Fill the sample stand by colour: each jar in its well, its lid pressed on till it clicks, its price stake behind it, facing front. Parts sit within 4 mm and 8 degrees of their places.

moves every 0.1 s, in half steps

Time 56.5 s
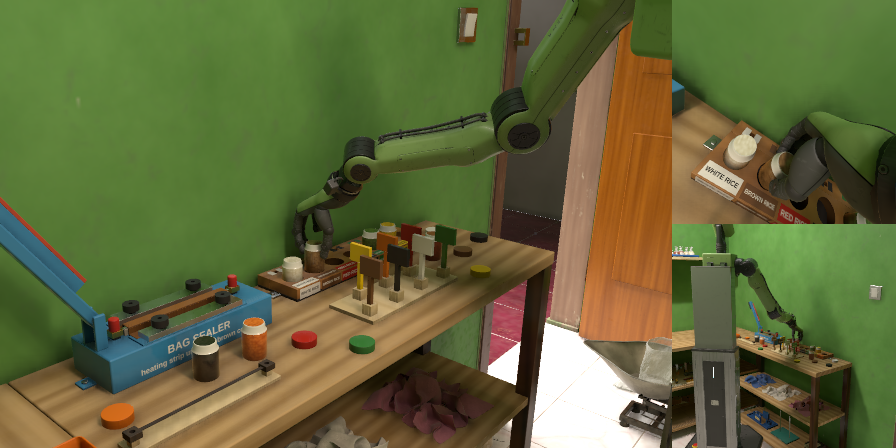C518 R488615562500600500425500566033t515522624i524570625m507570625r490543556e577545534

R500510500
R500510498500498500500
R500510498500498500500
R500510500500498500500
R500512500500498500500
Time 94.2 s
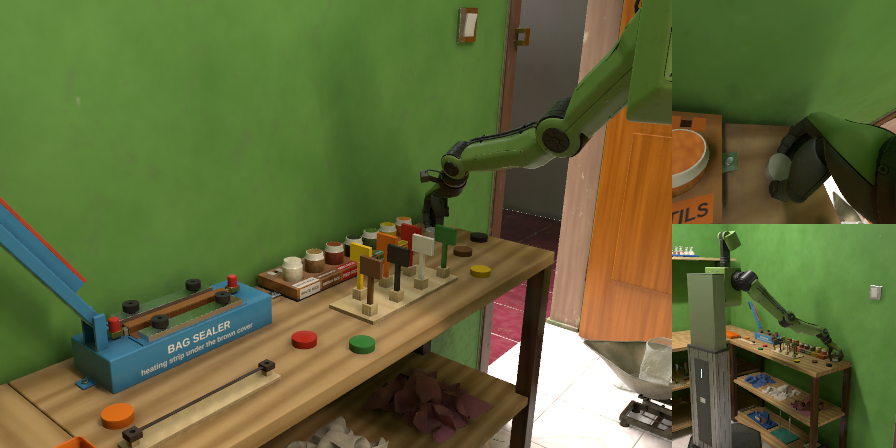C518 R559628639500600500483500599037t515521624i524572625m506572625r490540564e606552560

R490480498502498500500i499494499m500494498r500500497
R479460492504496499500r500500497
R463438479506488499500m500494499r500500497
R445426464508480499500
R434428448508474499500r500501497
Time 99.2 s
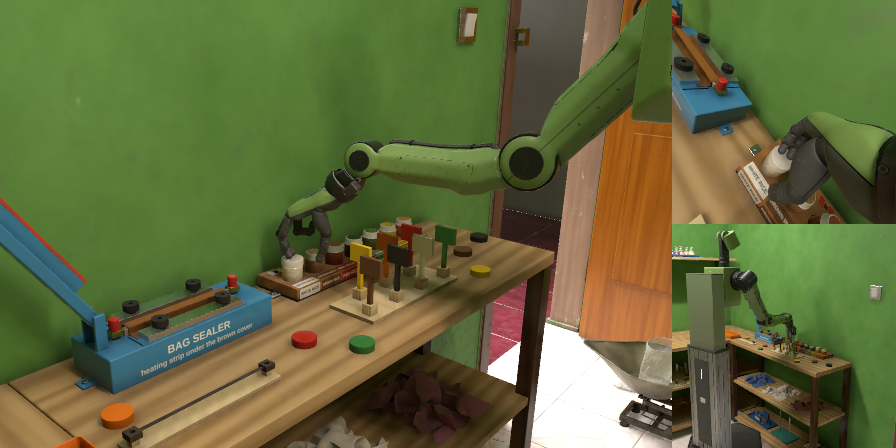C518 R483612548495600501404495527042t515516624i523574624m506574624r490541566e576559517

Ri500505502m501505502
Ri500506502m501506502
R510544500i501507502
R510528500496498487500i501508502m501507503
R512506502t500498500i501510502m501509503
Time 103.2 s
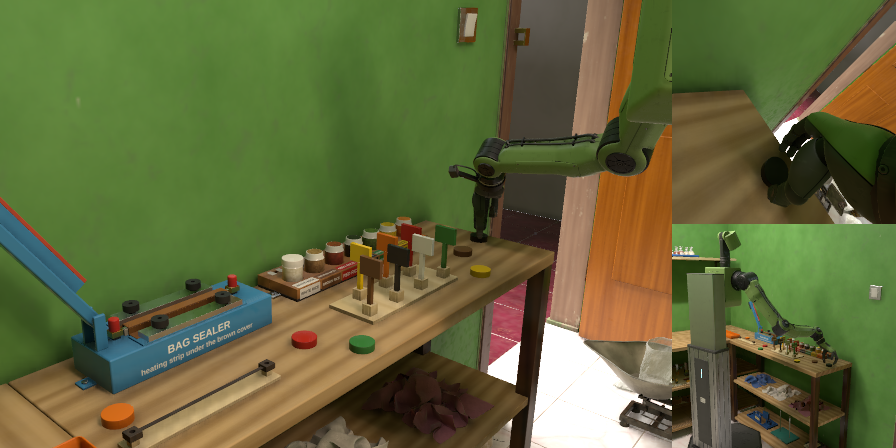C518 R585624629500600500522500597050t515514624i523579625m507579625r490541566e633559555

R500518500500492500500t500504500i500496500m500496500
R500514498500494500500t500505500
R500510500502494502500i500495500m500496500
R500506500t500504500i500496500m500496500
R500502500500500500500t500504500i500496500m500496500
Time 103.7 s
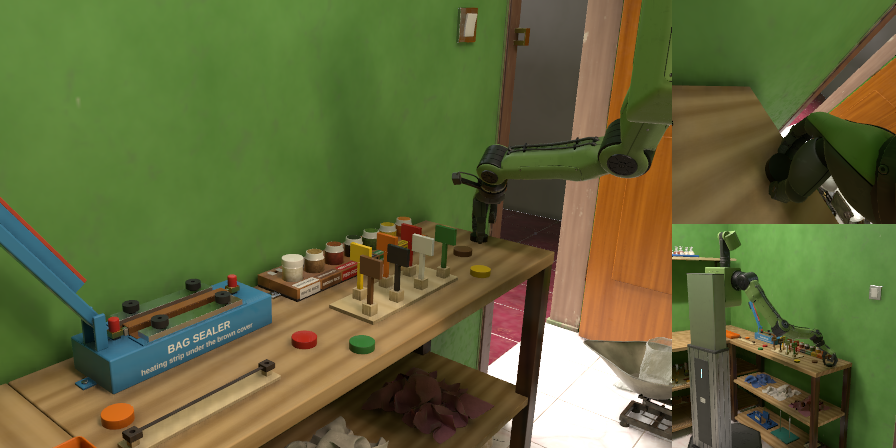C518 R585628629500600500516500599040t515519624i523574625m507574625r490541566e634560555

Rt500499500i500496500m500496500
Rt500502500i501500500m499500500
Rt501507499i500499500m500499500r500500499
Rt501513498i500497499m500497499r500500497
R500498500i499495499
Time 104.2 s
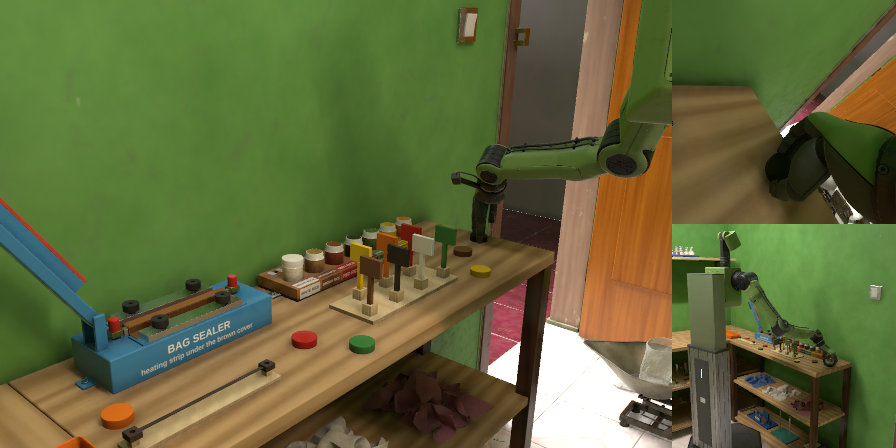C518 R585628629500600500517500599037t515521624i524573625m506573625r490541564e633560555

R495488495t501511498i499493499m500493498r500500497
R484474489500498498500r500500497
R462464475500486498500
R438458461499474496500m500494499r500500497
R423460450498468498500
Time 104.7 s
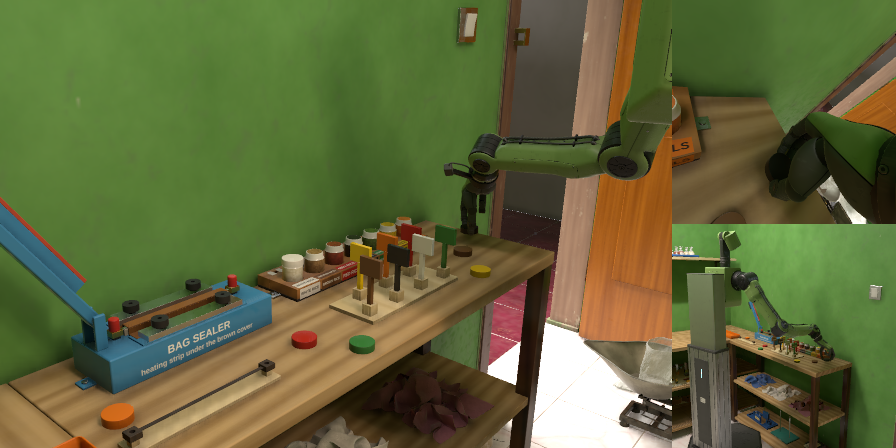C518 R576620623502600500505500600036t515521624i524572625m507572625r490541559e633561554

R418462447498466500500t500512498r500501497
R416468447498466500500
R414472448498466502500
R411474450497466504500r500501499
R411476450497466504500
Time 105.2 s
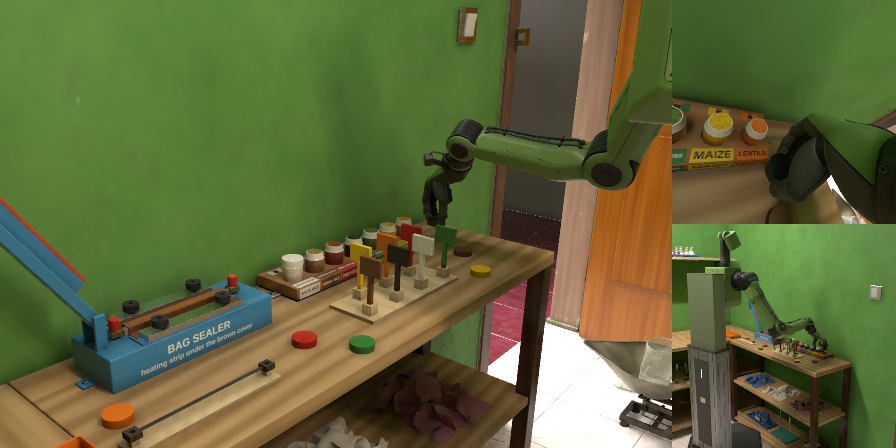C518 R553611610501600499474502596036t515521624i524572625m507572625r490542557e625564548

R409478450498466502500
R410482448500466502500
R409484450499466504500
R407486451501468504500
R407490451501468504500
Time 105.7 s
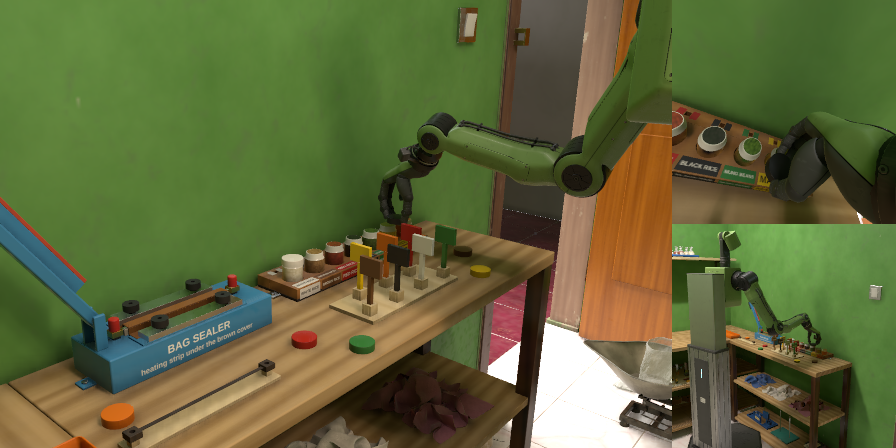C518 R529607597499600499445501584036t515521624i524572625m507572625r490542556e609566542

R409494452501468504500
R411504450502468502500
R421514452502468498500
R440518459502474498500
R460516471500482498500
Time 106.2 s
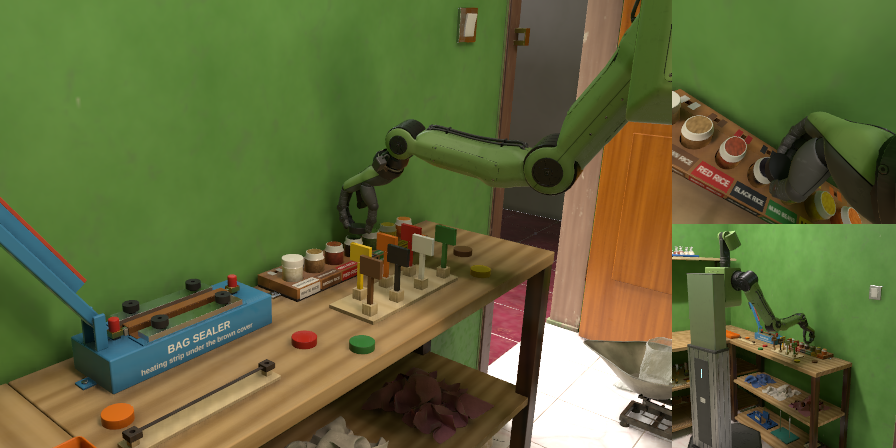C518 R510609586500600500425500566036t515521624i524572625m507572625r490542556e594564535

R482510485
hold
R500500500
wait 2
R500506500
R500514500t501509498i499496499m500496498
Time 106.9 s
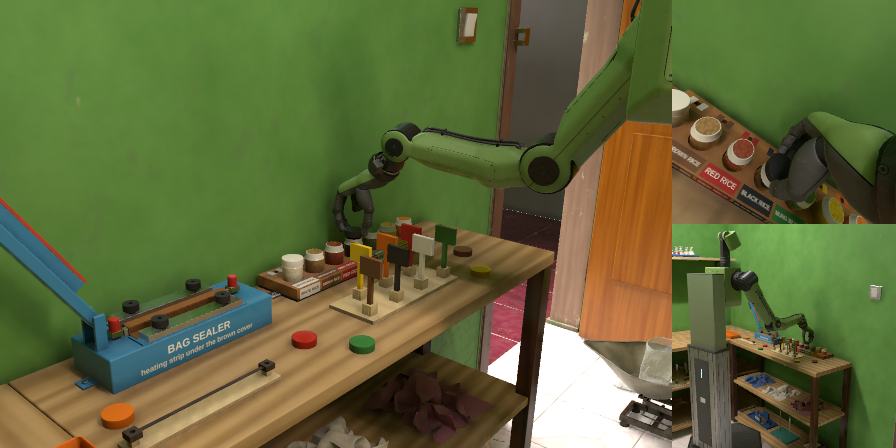C518 R508610584500600500424500565036t515521624i524572625m507572625r490542556e592563534

R500518500t500503500i500499500m500498500
R500516500500498500500t500499500i500501500m500501500
Rt500498500i500502500m500502500
R500502500t500497500i500503500m500503500
Rt500497500i500504500m500504500
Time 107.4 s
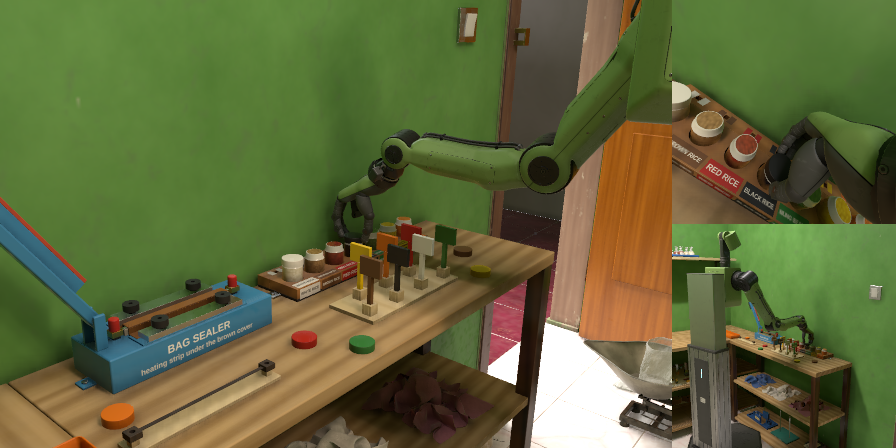C518 R508614584500600500423500564041t515518624i524575625m507574625r490542556e592563534

R500500500500500500500i500502500r500499502
R500498500i500501500r500499505
R502484498r500499505
R505472495r500499506
R517476487r500499505
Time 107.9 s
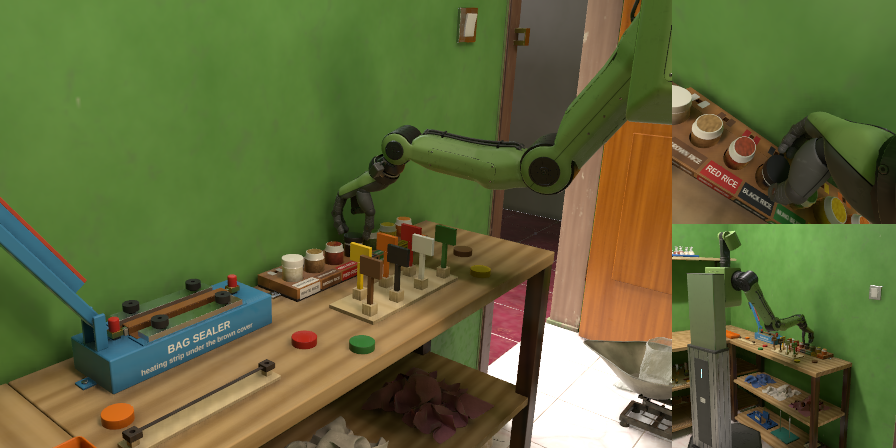C518 R508611584500600500423500564046t515516625i524577625m507577625r490541561e592563534

R526490478
R526506478
R519516485
R508522491
R503526496500498500500
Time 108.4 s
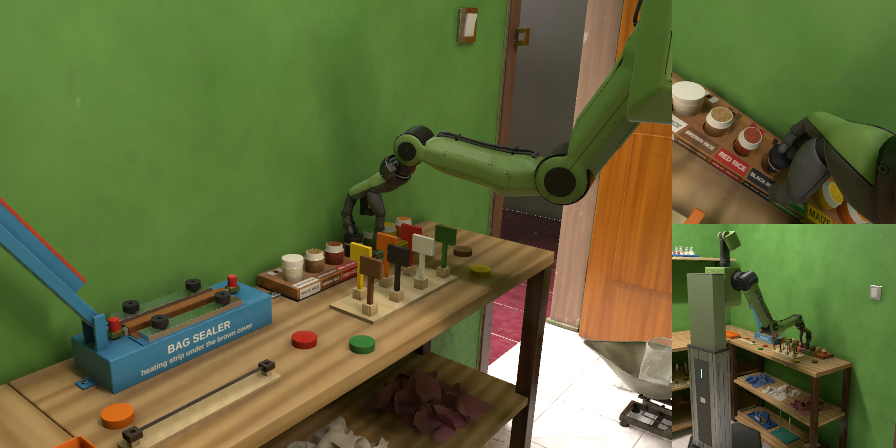C518 R513611580499600501423499564046t515516625i524577625m506577625r490540566e598567531

R503538496
R505546497
R505546497i500502501
hold
Ri501504501m500503502
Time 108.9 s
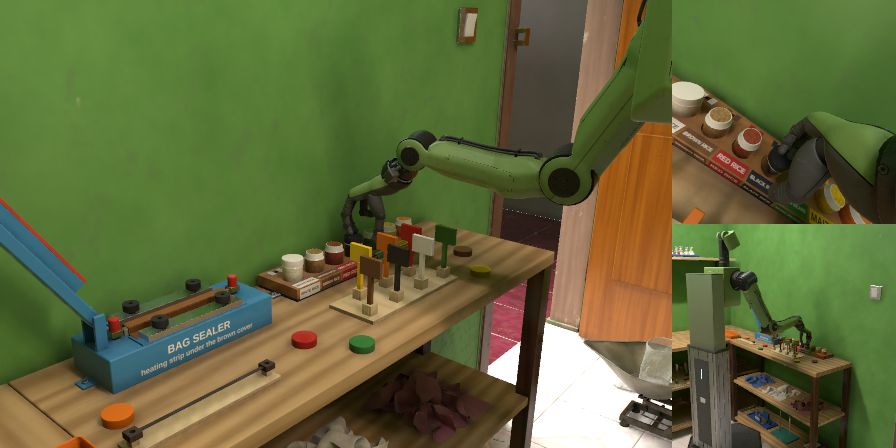C518 R513612581495600503423494564043t515516625i523574624m506575624r490540566e599567531

Ri501505502
R507540495i501506502m501504503
R507524495m501505503
R507506497494502489500t500498500i501509501m501507502
R517490505493508491500m500506502
R532476516495514495500i501506500m500505501
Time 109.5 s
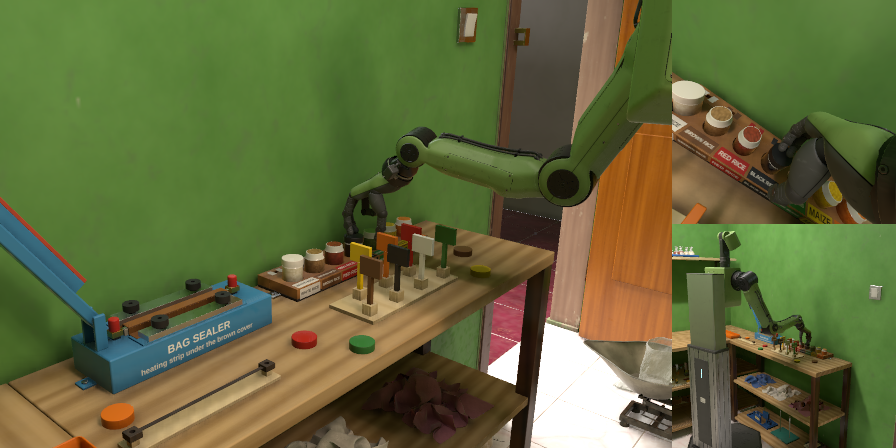C518 R515611581499600501424499565052t515515625i524582626m507581626r490540566e600568531

R558474528496524499500i500501500m500501500
R583484537498530500500i500497500m500498499
R594502541498534500500i499496500m500497499
R594512541498532498500i499497499
R594520541498532498500
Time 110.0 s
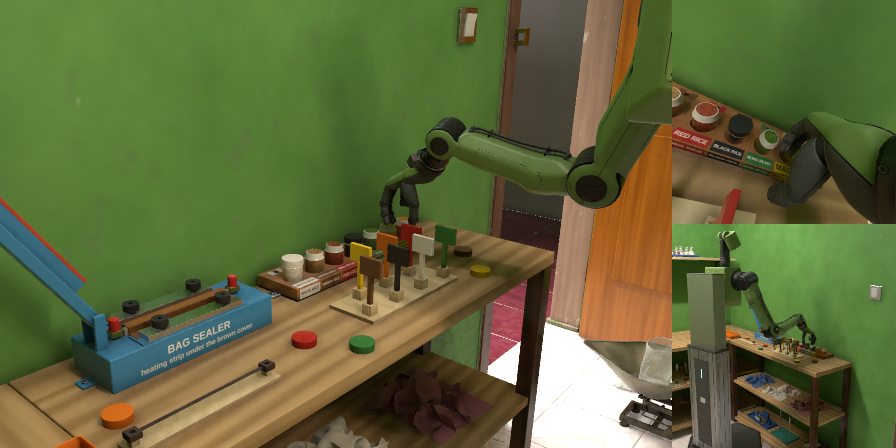C518 R535608590499600499444501583051t515514625i524580626m507580626r490540566e615569537

R595522539500532498500
R595524537500530498500
R595526539502530498500
R591530538502530498500
R583530537500528498500
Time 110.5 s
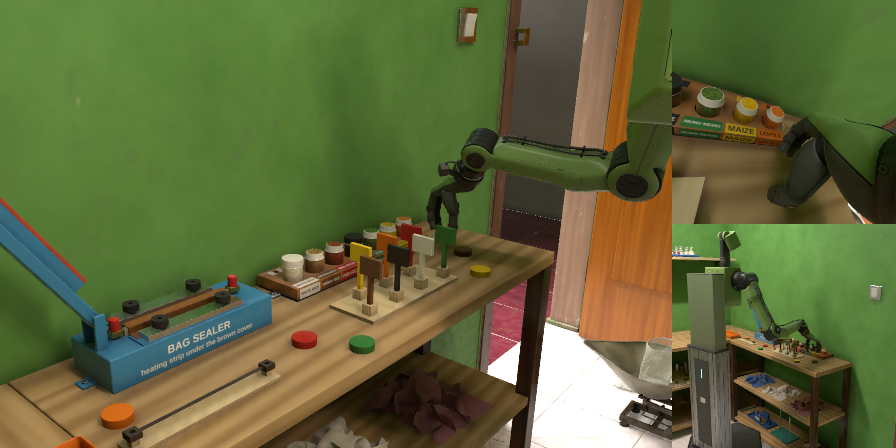C518 R558614599500600499467500594051t515514625i523580625m507580626r490540566e635567543

R566524530500522498500
R547516520502516500500
R525508510
hold
hold
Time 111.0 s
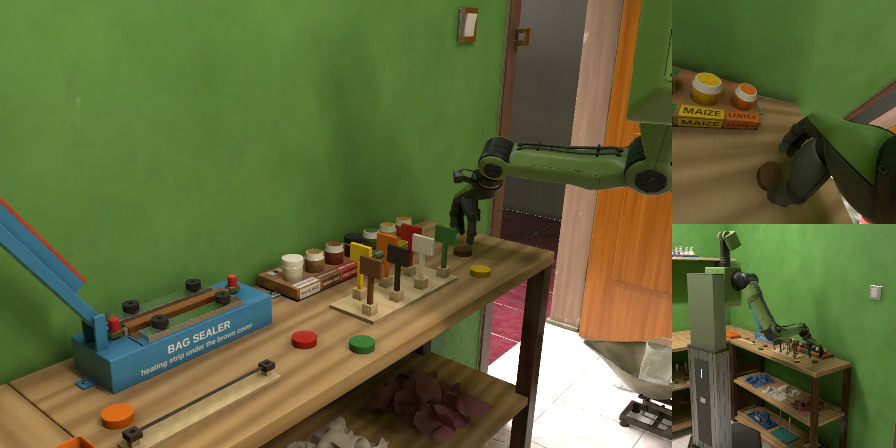C518 R571619604500600500481500598051t515514625i523580625m507580626r490540566e642565545

hold
R500514500500496500500
R500528500500492500500
R500534500500490498500
R500530500500492500500t500504500i500496501m500495500
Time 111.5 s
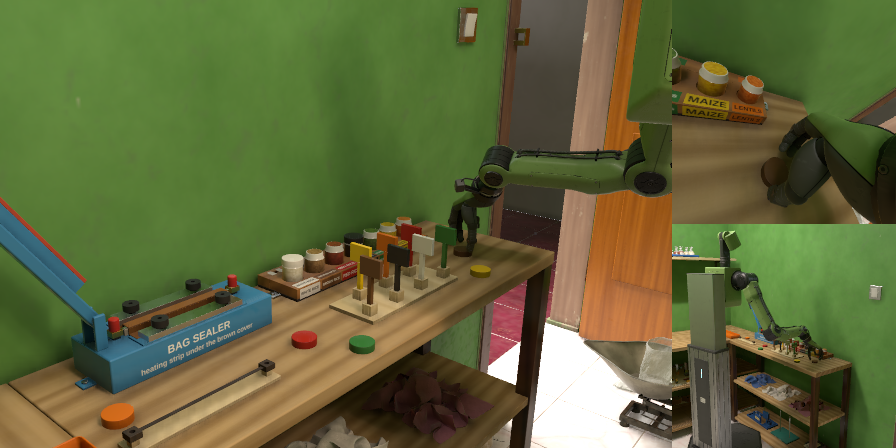C518 R571624604500600500477500597051t515514625i523580625m507580626r490540566e641566544

R500524500500494500500t500505500m500494500
R500516500500496500500i500495500m500494500
R500508500t500504500i500494500m500494500
R500502500500498500500t500504500i500494500m500494500
Rt500499500i500494500m500499500
